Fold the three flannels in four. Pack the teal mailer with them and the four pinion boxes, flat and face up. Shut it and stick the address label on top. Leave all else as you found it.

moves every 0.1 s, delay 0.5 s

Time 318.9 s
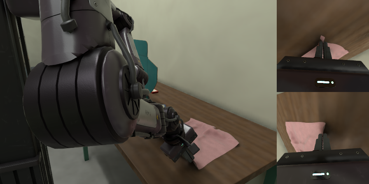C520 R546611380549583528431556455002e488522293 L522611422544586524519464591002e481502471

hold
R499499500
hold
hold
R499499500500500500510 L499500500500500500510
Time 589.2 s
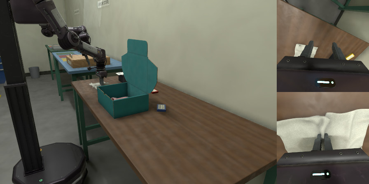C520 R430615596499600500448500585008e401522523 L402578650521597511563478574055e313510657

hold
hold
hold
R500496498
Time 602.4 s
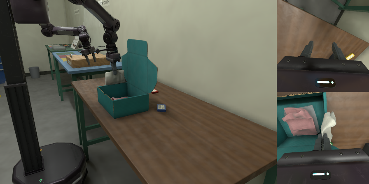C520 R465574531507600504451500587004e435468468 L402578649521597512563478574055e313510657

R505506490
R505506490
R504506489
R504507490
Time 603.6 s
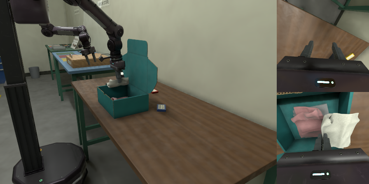C520 R473583517507600504451500587004e432469465 L402578649521597512563478574055e313510657

R503508493
R503507493
R503507494
R502508494
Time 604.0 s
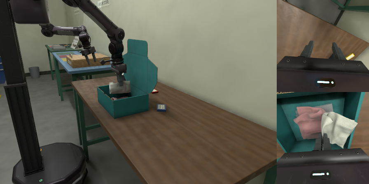C520 R475587513507600504451500587004e432470465 L402578649521597512563478574055e313510657

R502508494
R502508494
R502508494
R502507494
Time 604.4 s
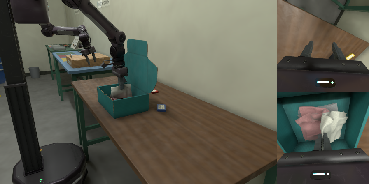C520 R477591509507600504451500587004e432472466 L402578649521597512563478574055e313510657

R502507494e504502507
R502507494
R503507494
R503507493
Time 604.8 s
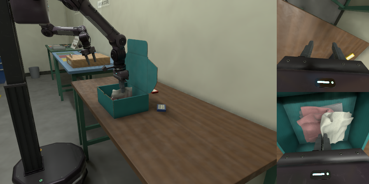C520 R478595507507600504451500587004e432473467 L402578649521597512563478574055e313510657

R503507493
R503507492
R503507493
R503507492
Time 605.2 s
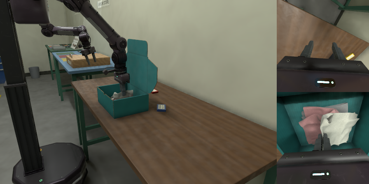C520 R480599504507600504451500587004e433474468 L402578649521597512563478574055e313510657

R503507492
R503506493
R503506494
R502505494
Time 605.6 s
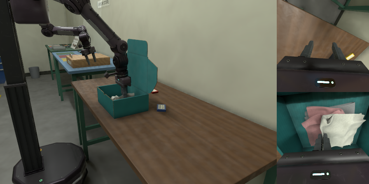C520 R481602501507600504451500587004e433477470 L402578649521597512563478574055e313510657

R501504496
R501503497
R500501498
hold
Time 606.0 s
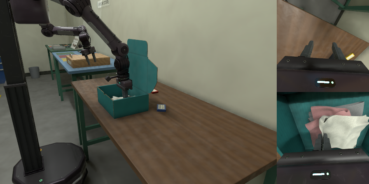C520 R483606497507600504451500587004e434479472 L402578649521597512563478574055e313510657

hold
hold
R499499500500500500504
hold
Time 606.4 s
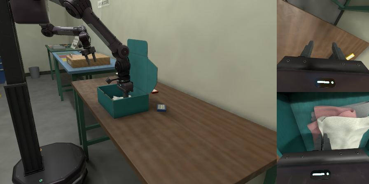C520 R484608496507600504451500587004e434481473 L402578649521597512563478574055e313510657

R499499500500500500507
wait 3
R498499500500500499505
hold
R499498500
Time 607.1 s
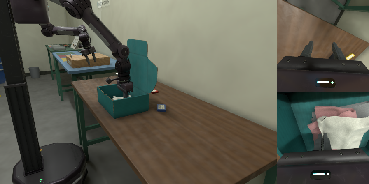C520 R484608495507600505451499587005e434481473 L402578649521597512563478574055e313510657

R500498499
R501498496
R502498494
R503498493
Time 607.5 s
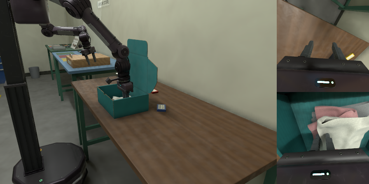C520 R484608495508600505451500587016e434481473 L402578649521597512563478574055e313510657

R503498492
R503498492
R503498493
R503498494
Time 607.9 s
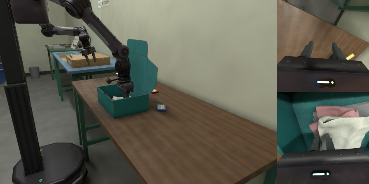C520 R485608494508600505451500587016e433481473 L402578649521597512563478574055e313510657

R503498493
R502497493
R501497495
R501494497
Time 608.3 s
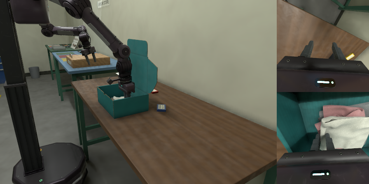C520 R487607491508600505451500587016e433481473 L402578649521597512563478574055e313510657

R500487499
R499480501
R498474502
R497472502500500500505
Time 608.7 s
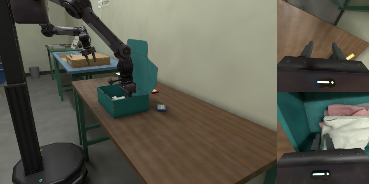C520 R489607488508600505451500587016e433481473 L402578649521597512563478574055e313510657

R495475505e499484491
R492478509499500500510
R489479514499500499500
R486480517500500498515
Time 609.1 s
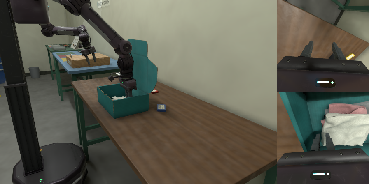C520 R489601487508600505451500587016e433478470 L402578649521597512563478574055e313510657

R484481520500500497500
R483482521499500497505
R483484521499500498500
R485486519500500498504
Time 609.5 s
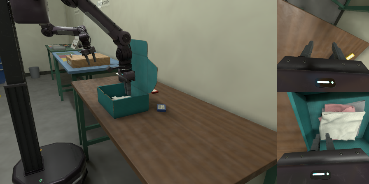C520 R487590490508600504451501587021e431470464 L402578649521597512563478574055e313510657

R488489515
R491492511499500499500
R495495506
hold
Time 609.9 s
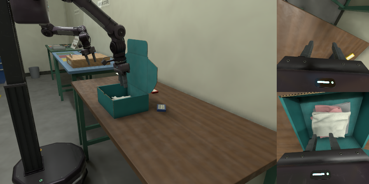C520 R480582499512599503452504587036e428466459 L402578649521597512563478574055e313510657

R498499500
hold
L499499501500501499503
L502500501501504500500
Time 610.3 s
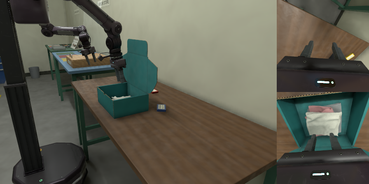C520 R476578505515599502452505587040e427465457 L402578649521597512563478574055e313510657

L505500502502506501506
L508499502502508501500
L509499503503510501503
L511499503503512501500
L512500503503513501503
L513499503503514501500
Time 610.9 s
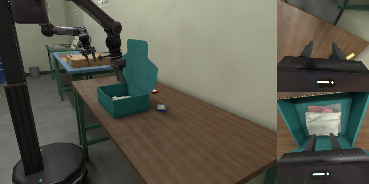C520 R476578505514599502452505587040e427465457 L402578649521597512565477572055e313509657

L514499504504515501503
L515499504504516501500
L515499504504516501503
L516499504504516501500
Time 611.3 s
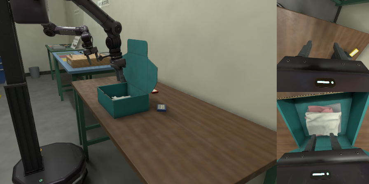C520 R476578505514599502452505587040e427465457 L407578650521597512576476561064e318509658

L516499504504516501504
L515499504504516501500
L515499504504516501503
L515499504504515501500
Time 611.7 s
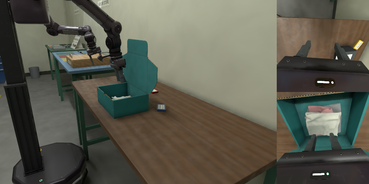C520 R476578505514599502452505587040e427465457 L414578652522597513588475540070e324508659

L515499504504515501500
L515500504504515501500
L515500504505514501500
L516500504505515501500
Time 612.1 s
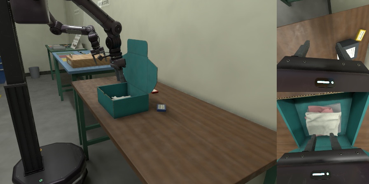C520 R476578505514599502452505587040e427465457 L422578653523596513596475515077e330506660

L517500505505516501503
L517501505505516501500
L518501505505516501504
L518501505506516501500
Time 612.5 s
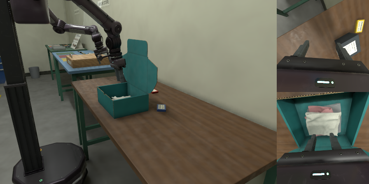C520 R476578505514599502452505587040e427465457 L429578655524596514597477491080e337503660

L517501504506516501503
L516501504505515501500
L515500504504514501500
L514500504504512501500
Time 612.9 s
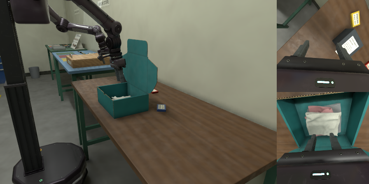C520 R476578505514599502452505587040e427465457 L437579657526595515592480466080e344500660

L512501503504511500503
L509501502503509500500
L506500502502507500500
hold
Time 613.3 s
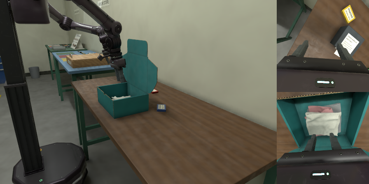C520 R476578505514599502452505587040e427465457 L446580659528595516581486443085e352497658

hold
hold
hold
hold
